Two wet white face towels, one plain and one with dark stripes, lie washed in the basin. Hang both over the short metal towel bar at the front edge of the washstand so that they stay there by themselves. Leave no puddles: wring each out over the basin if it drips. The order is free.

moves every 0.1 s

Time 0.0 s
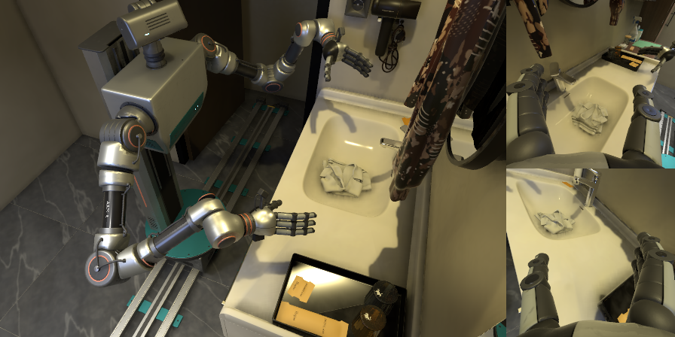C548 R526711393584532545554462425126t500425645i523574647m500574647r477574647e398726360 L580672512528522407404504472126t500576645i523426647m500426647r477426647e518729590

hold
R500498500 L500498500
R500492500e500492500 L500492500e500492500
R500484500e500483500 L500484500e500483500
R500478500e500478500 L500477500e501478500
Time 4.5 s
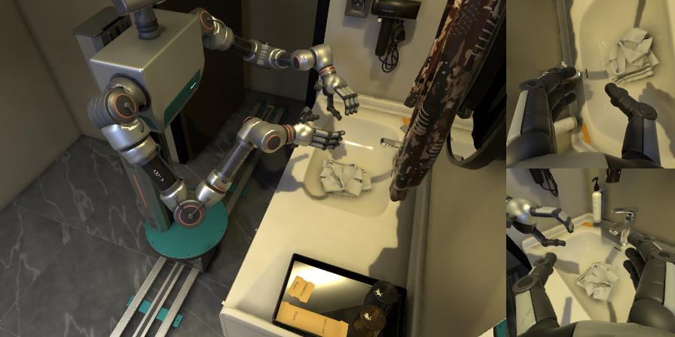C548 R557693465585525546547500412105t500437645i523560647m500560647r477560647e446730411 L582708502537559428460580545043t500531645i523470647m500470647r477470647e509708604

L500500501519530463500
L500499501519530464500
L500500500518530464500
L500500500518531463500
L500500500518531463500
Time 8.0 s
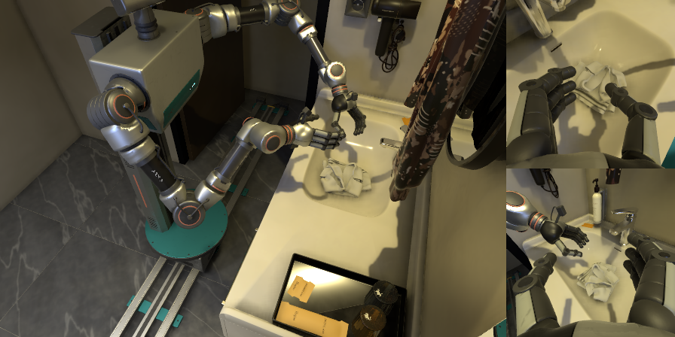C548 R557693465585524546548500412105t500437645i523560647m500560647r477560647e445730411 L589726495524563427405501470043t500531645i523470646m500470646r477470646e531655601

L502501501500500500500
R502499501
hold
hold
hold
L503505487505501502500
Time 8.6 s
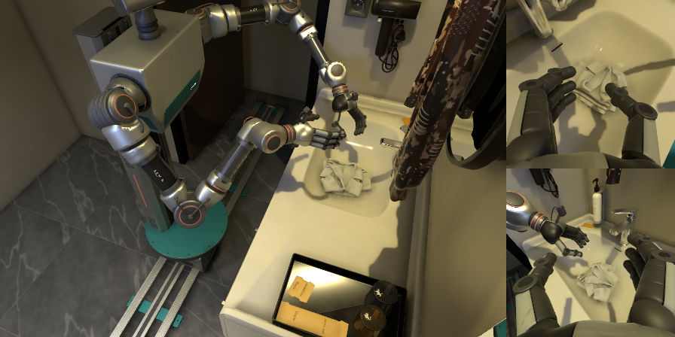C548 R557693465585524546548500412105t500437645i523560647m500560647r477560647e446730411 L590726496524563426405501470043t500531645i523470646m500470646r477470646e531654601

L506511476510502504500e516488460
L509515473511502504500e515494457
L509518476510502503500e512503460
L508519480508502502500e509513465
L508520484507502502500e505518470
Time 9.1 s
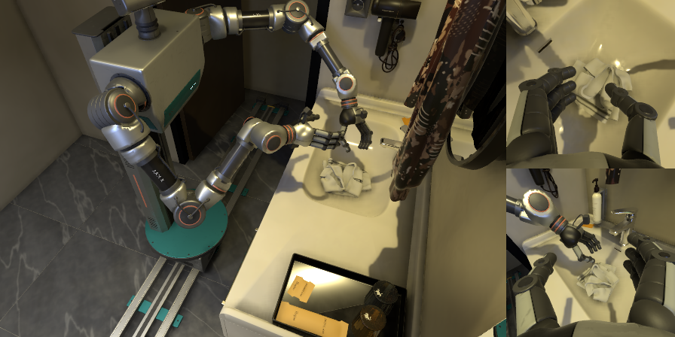C548 R557693465585524546547500412105t500437645i523560647m500560647r477560647e445730411 L594734483517576438403500474043t500531645i523470646m500470646r477470646e538655580

L505513490e503513482
L502504496
hold
hold
hold
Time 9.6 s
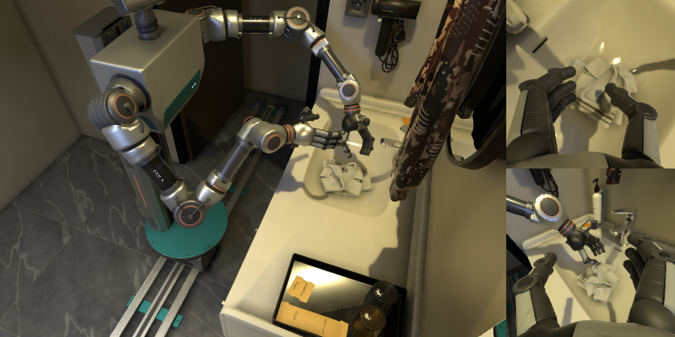C548 R557693465585524546548500412105t500437645i523560647m500560647r477560647e446730411 L595738481515579440403500475043t500531645i523470646m500470646r477470646e538658575

hold
Le500504501
L500500499500501500500e497512505
Le498519504
Le496521506
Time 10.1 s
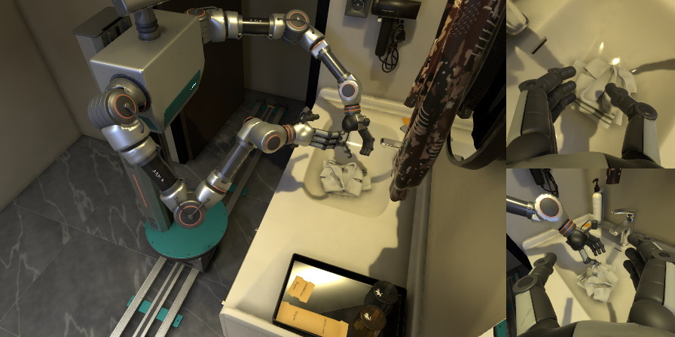C548 R557693465585524546548500412105t500437645i523560647m500560647r477560647e446730411 L595738480515579440403500476043t500531645i523470646m500470646r477470646e538663577

Le496523505
Le495523505
Le494523504
Le494524502
L500500500e493524501
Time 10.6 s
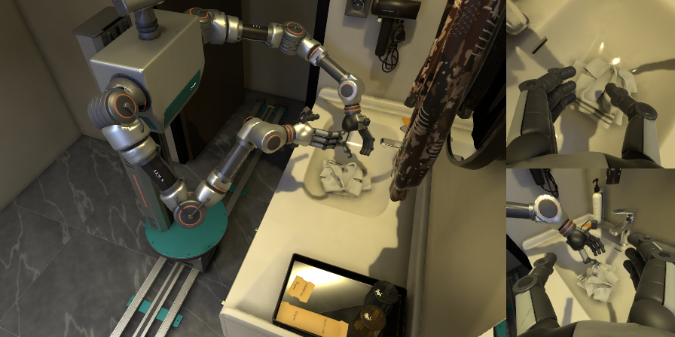C548 R557693465585524546548500412105t500437645i523560647m500560647r477560647e446730411 L595738481515579440403500475043t500531645i523470646m500470646r477470646e535676579

Le493525499
Le492525497
Le491525496
Le491525494
Le490525492
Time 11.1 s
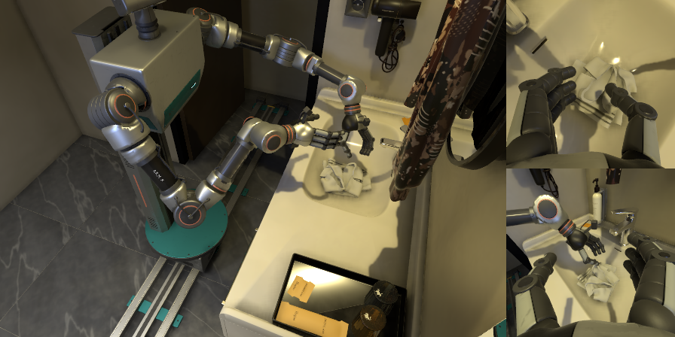C548 R557693465585524546548500412105t500437645i523560647m500560647r477560647e446730411 L595738481515579440403500476043t500531645i523470646m500470646r477470646e531690577

Le490525490
Le489525488
Le488524486
Le488523484
Le488522482
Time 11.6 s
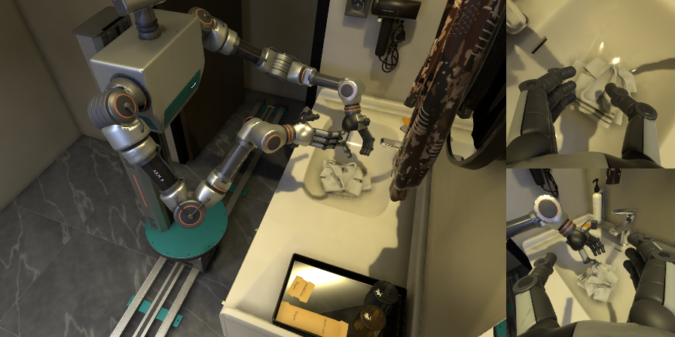C548 R557693465585524546548500412105t500437645i523560647m500560647r477560647e446730411 L595738481515578440403499476043t500531645i523470646m500470646r477470646e524703570

Le487521480
Le491513485
hold
hold
hold
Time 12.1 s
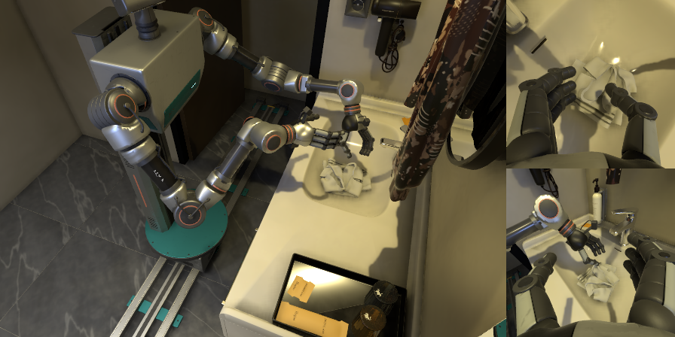C548 R557693465585524546548500412105t500437645i523560647m500560647r477560647e446730411 L595738481515579440403499476043t500531645i523470646m500470646r477470646e521709564

L504514509494502498500
L507528516488505496500
L506532514488504497500
L505528506492502498500
L503526498496501499500
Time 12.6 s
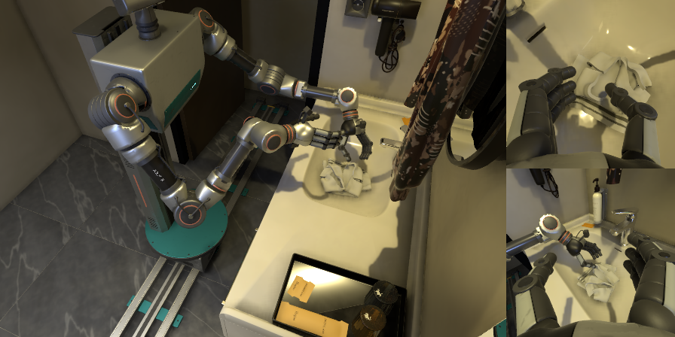C548 R558693465585525546548500412105t500437645i523560647m500560647r477560647e446730411 L597749485514569429402500481043t500531645i523470646m500470646r477470646e516715566

L501523495
L500513496
hold
hold
Lt500497500i500503500m500503500r500503500
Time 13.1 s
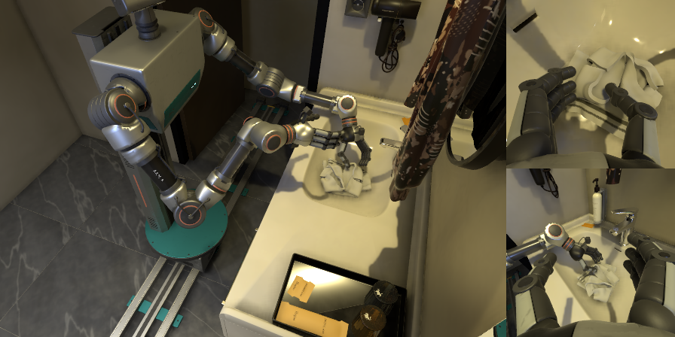C548 R557693465585524546548500412105t500437645i523560647m500560647r477560647e446730411 L598756484514567427402500482043t500531645i523470646m500470646r477470646e515715563

Lt500495500i500505500m500505500r500505500
Lt500495500
Lt500495500i500505500m500505500r500505500
Lt500495500i500505500m500505500r500505500
Lt500495500i500505500m500505500r500505500
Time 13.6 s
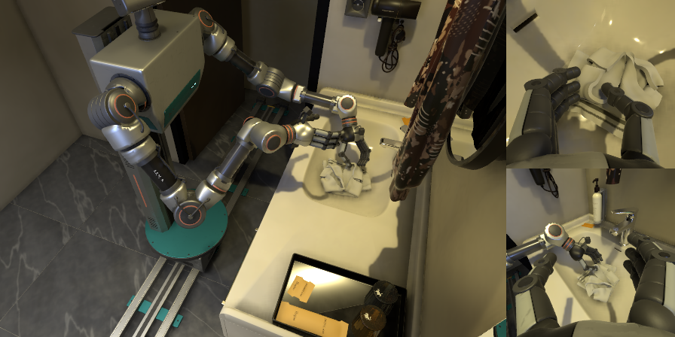C548 R557693465585524546548500412105t500437645i523560647m500560647r477560647e446730411 L598756484514567427402500481029t500525645i523477646m500477646r477477646e515715564

Lt500495500i500505500m500505500r500505500
Lt500495500i500505500m500505500r500505500
Lt500495500i500505500m500505500r500505500
Lt500495500i500505500m500505500r500505500
Lt500495500i500505500m500505500r500505500
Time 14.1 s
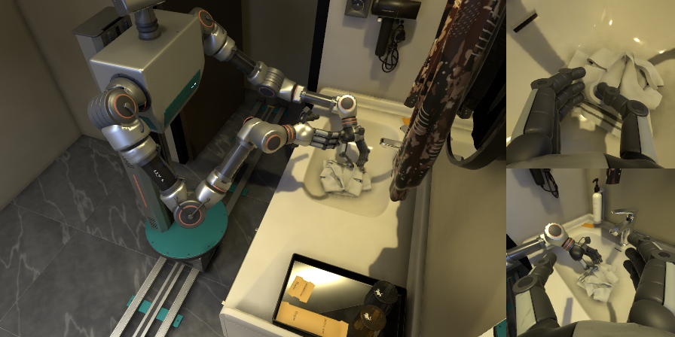C548 R557693465585524546548500412105t500437645i523560647m500560647r477560647e446730411 L598756484514567427402500481015t500518645i523485646m500485646r477484647e515715564

Lt500495500i500505500m500505500r500505500
Lt500495500i500505500m500505500r500505500
Lt500495500i500505500m500505500r500505500
Lt500495500i500505500m500505500r500505500
Lt500495500i500505500m500505500r500505500
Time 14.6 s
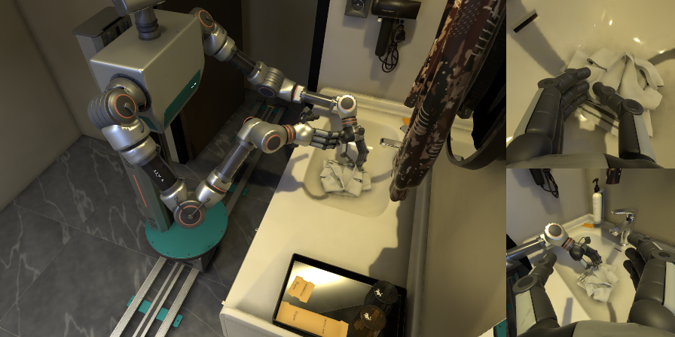C548 R557693465585524546548500412105t500437645i523560647m500560647r477560647e446730411 L598756484514567427402500481002t500512645i523492647m500491647r477491647e515715564

Lt500495500i500505500m500505500r500506500
Lt500494500i500505500m500506500r500506500
Lt500493499i500505500m500507499r500506499
Lt500497498i500501499m500504498r500502499
Lt500486493i500506497m500510495r500507497
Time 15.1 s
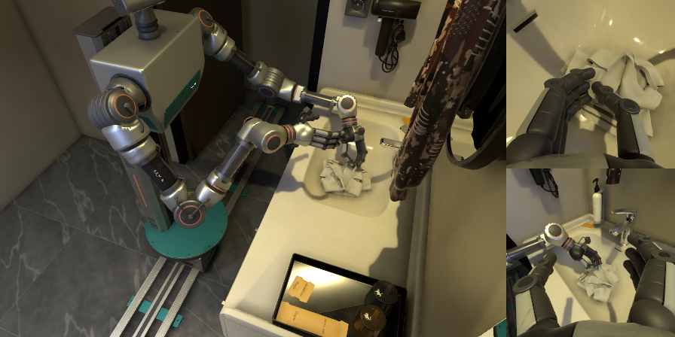C548 R557693465585524546548500412105t500437645i523560647m500560647r477560647e446730411 L598756484514567427402500481001t500511646i523497646m500491648r477497647e515715564

Lt500476487i500510495m500516493r500511495
Lt500470482i500513494m500520491r500514493
hold
Lt500475484
Lt500484489i500502499
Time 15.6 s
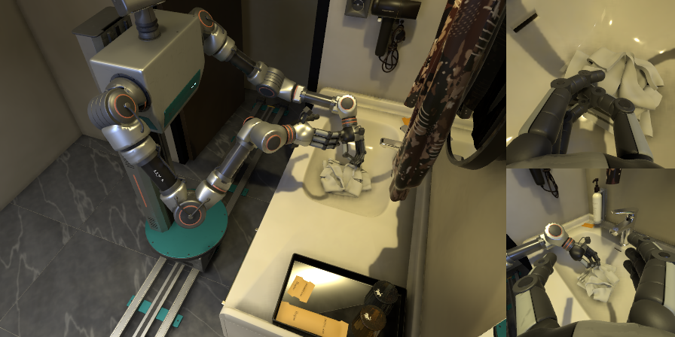C548 R557693465585524546548500412105t500437645i523560647m500560647r477560647e446730411 L598756484514567427402500481000t500496640i523510640m500489649r477510640e515715564

Lt500486491r500501500
hold
Lt500486491i500501500m500525489r500501500
Lt500483490i500502500m500526489r500502500
hold
Lt500483489i500502500m500527489
Lm500528488
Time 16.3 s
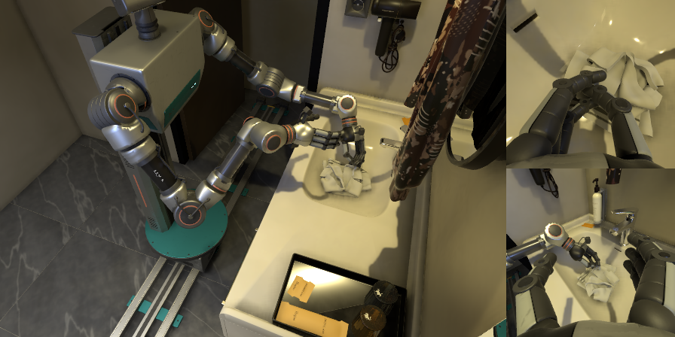C548 R557693465585524546548500412105t500437645i523560647m500560647r477560647e446730411 L598756484514567427402500481000t500495642i523512640m500487651r477512640e515715564

Lt500484488
hold
hold
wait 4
L500496500
L499492500501499500500e499501500
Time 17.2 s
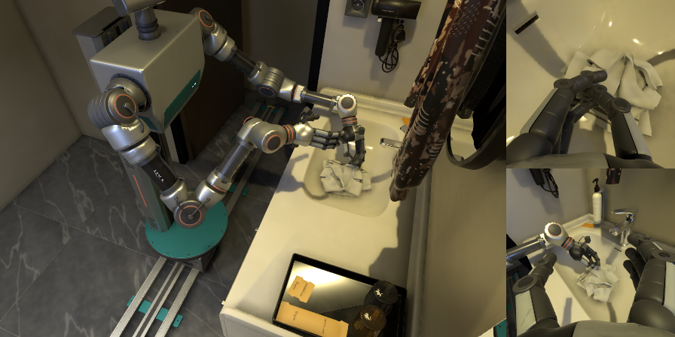C548 R557693465585524546548500412105t500437645i523560647m500560647r477560647e446730411 L598755484514567427402500481000t500495642i523513640m500486651r477512640e515715564

L499488500
L498484500501499500500
L498479501501498500500
L498475501501498500500
L498470500501498501500
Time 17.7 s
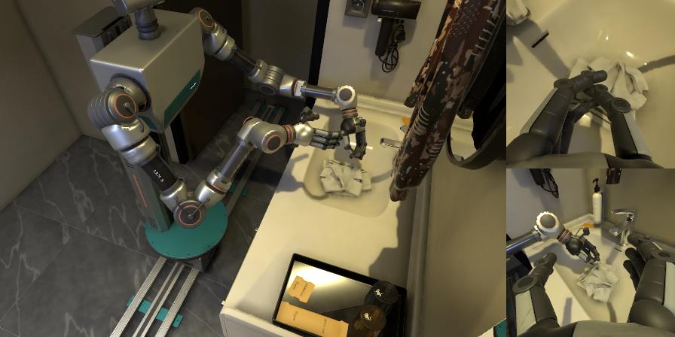C548 R557693465585524546548500412105t500437645i523560647m500560647r477560647e446730411 L597744484517569429403501478000t500496642i523513640m500487651r477512640e516715567

L497465500501498501500
L496460500500497500500t500510504i500483507m500509496r500484507e505494506
L496456500500497500500t500511503r500484506e506493505
R500500500 L496453500499497500500m500508496r500486505e508490504
L496452499498497500500e508488503
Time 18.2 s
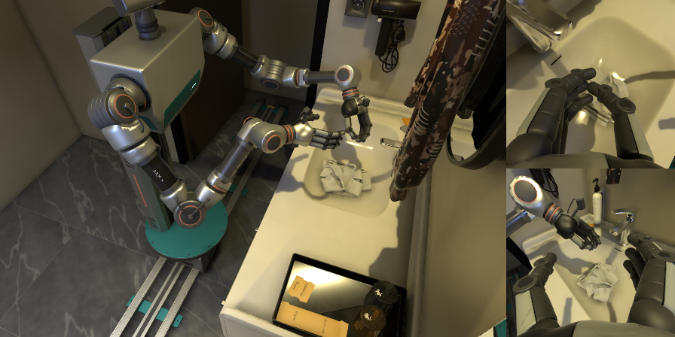C548 R557693465585524546548500412105t500437645i523560647m500560647r477560647e446730411 L595720484521569430404501472000t500505645i523498647m500490649r477498646e519710570

L496452499497498499500e509488502
L496451499497498499500i500499500e509487502
L496450499496498499500t500497498i500501499m500505498r500501499e509487500
L496449499495498499500i500501499e509486499
L495450498495498499500r500501500e510486498
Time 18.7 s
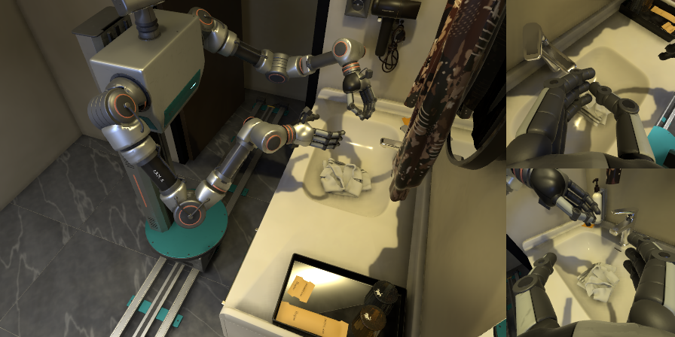C548 R557693465585524546548500412105t500437645i523560647m500560647r477560647e445730411 L593695484526564427405501467000t500506645i523497646m500492648r477497646e524703571

L495450498495498498500t500497499e510484497
L496450498495498498500e510483495
L496450498495497498500e511481494
L495454499496498499500e510482494
L496458499496498499500t500498499
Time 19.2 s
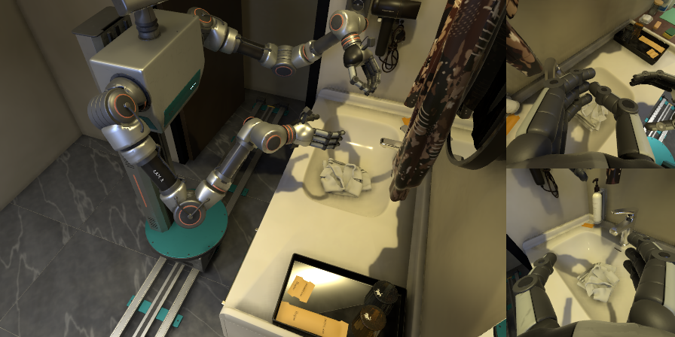C548 R557693465585524546548500412105t500437645i523560647m500560647r477560647e445730411 L590667483531556423407501463000t500506644i523497646m500492648r477497646e530694568

L497464499496498499500
L498469499497499499500
L498474499498499499500
L498479499498499499500
L498484499498499499500e503494494
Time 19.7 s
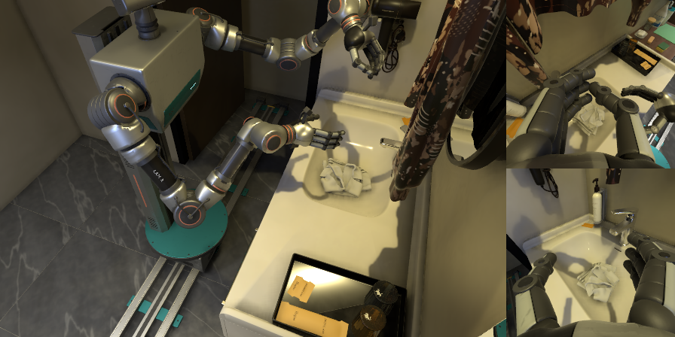C548 R557693465585524546548500412105t500437645i523560647m500560647r477560647e445730411 L589650482534551421408501460000t500506644i523497646m500492648r477497646e533686567

L499489500
L500495500
hold
L500500500
Lm500504499
hold
hold
Lt500499499m500504498
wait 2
L502522500501501501500t500498499
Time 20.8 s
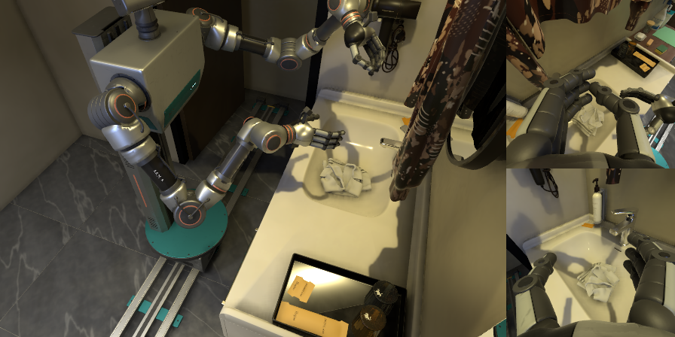C548 R557693465585524546548500412105t500437645i523560647m500560647r477560647e446730411 L589648482535551421408501460000t500507644i523497646m500492648r477497646e534684565

L504544501502503501500t500504500i500494501m500497500r500494501
L505551502502504501500t500518501i500483501m500485500r500484501e487528508
L505551502503503501500t500524501i500479501m500478500r500479500e487527505
L504551501503503501500t500524500i500477500m500483499r500477500e487524505
L504551501503503501500i500483500m500486499r500483500e487522506
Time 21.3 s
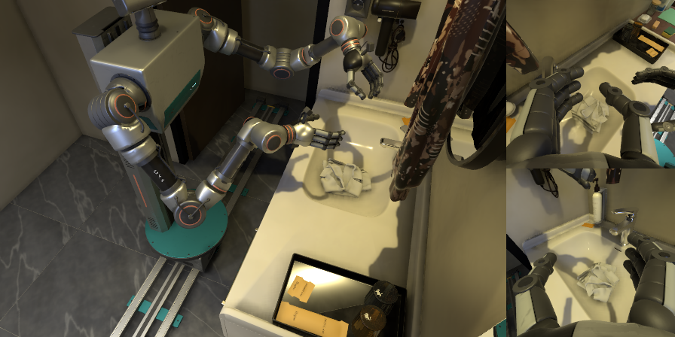C548 R557693465585524546548500412105t500437645i523560647m500560647r477560647e446730411 L591675483529555422406500465033t500526645i523478647m500475648r477478647e527698569

L505550501503503500500e487520505
L505551502503503501500e488519504
L504551501503503501500e488517503
L504551501503503501500t500500501m500500499e489515501
L504550501503503501500m500501500e490514500
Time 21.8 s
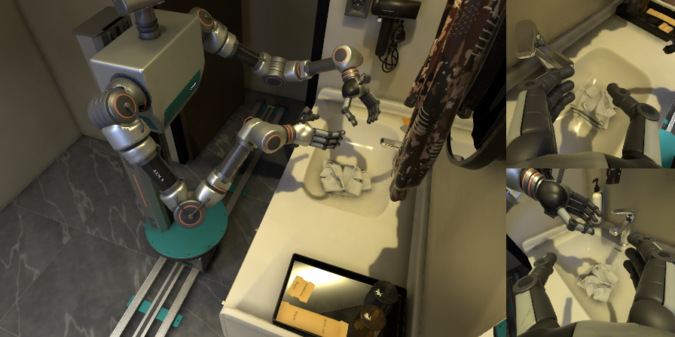C548 R557693465585524546548500412105t500437645i523560647m500560647r477560647e446730411 L593703483523560423404501471049t500534645i523468647m500467647r477468647e521708571

L504550501503503501500t500499500e491513499
L505550502503503500500e491511497
L505551502503503500500e492509496
L504550501503503501500e494508494
L504550501503503501500e495507492
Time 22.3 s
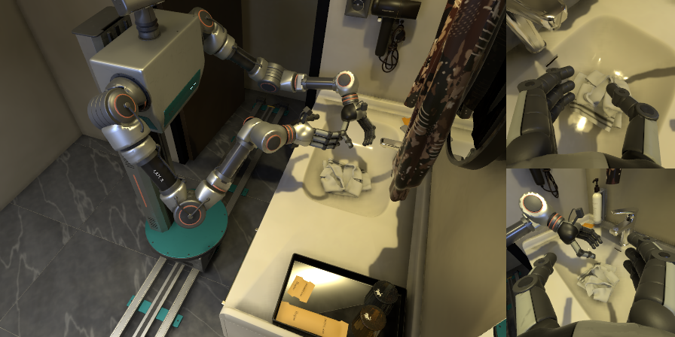C548 R557693465585524546548500412105t500437645i523560647m500560647r477560647e446730411 L596731484517564425402500478047t500533645i523468647m500468647r477468647e516714569

L504548501503503500500e496505491
L503545500503502500500e497504490
L502537498502501500500
L502529496
L501524495501500500500
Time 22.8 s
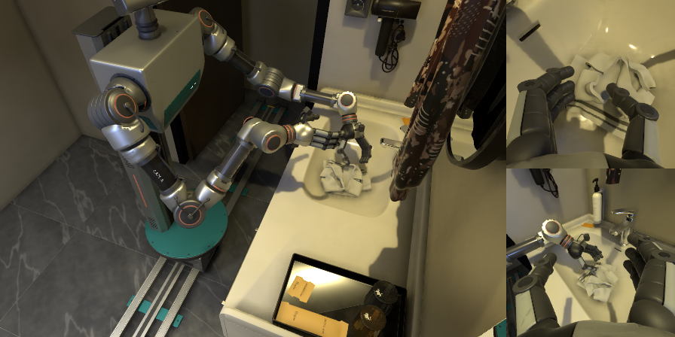C548 R557693465585524546548500412105t500437645i523560647m500560647r477560647e445730411 L597754483514567427402500482047t500533645i523468647m500468647r477468647e515716563

L501521495
L501512497
L500504499
L500500500
hold
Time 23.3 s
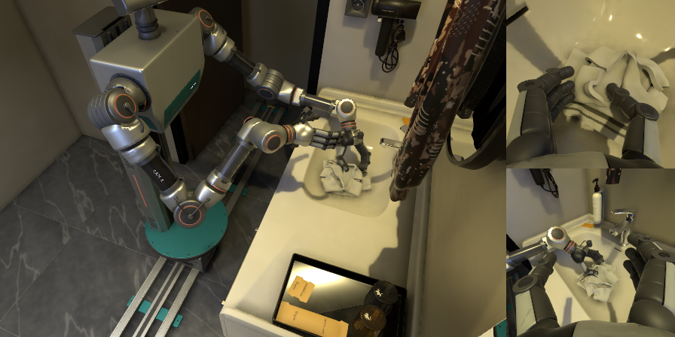C548 R557693465585524546548500412105t500437645i523560647m500560647r477560647e445730411 L597759482514567427402501482047t500533645i523468647m500468647r477468647e515716561

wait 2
L500501500t500495500i500506500m500505500r500506500
hold
L500502500m500505500
L500502500t500495500i500506500m500505500r500506500
Lt500495500i500506500m500505500r500506500
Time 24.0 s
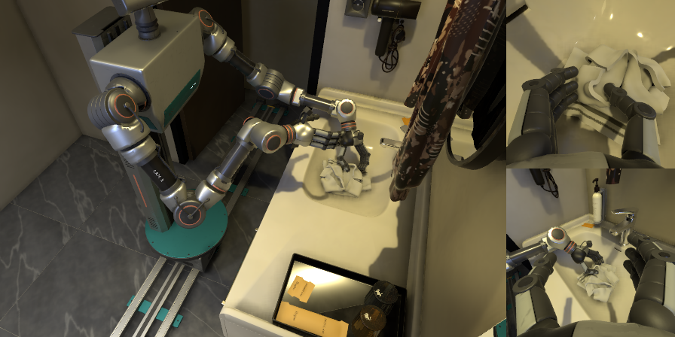C548 R557693465585524546548500412105t500437645i523560647m500560647r477560647e445730411 L597760482514567427402501482038t500529645i523473647m500473647r477473647e515716561

Lt500495500i500506500m500505500r500506499
Lt500495500i500506500m500505500r500507499
Lt500495500i500506500m500505500r500507499
Lt500495500i500506500m500505500
Lt500495500i500506500m500506500r500505500
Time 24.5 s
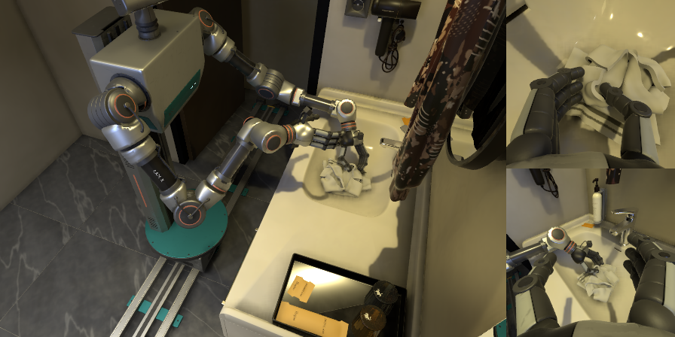C548 R557693465585524546548500412105t500437645i523560647m500560647r477560647e445730411 L597760482514567427402501482023t500522645i523483647m500481647r477481647e515716561

Lt500495500i500506500m500506500r500505500
Lt500495500i500506500m500506500r500506500
Lt500495500i500506500m500506500r500507499
Lt500495500i500506500m500506500r500507499
Lt500495500i500506500m500506500r500507499
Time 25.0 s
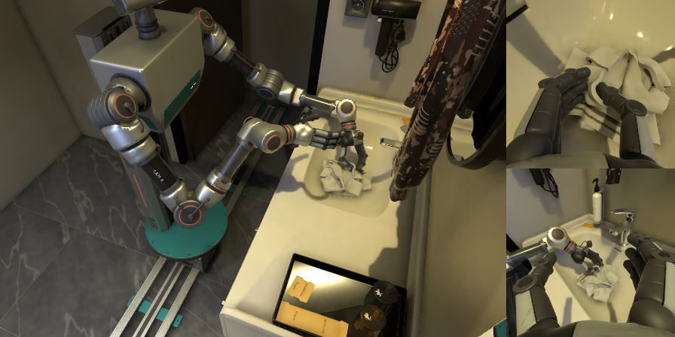C548 R557693465585524546548500412105t500437645i523560647m500560647r477560647e445730411 L598760482514567427402501482009t500516645i523492647m500489647r477485647e515716561

Lt500495500i500506499m500506499r500507499
Lt500495500i500506499m500506499r500507499
Lt500494499i500505499m500506499r500507499
Lt500494499i500503500m500506499r500507499
Lt500498499m500507499r500508499
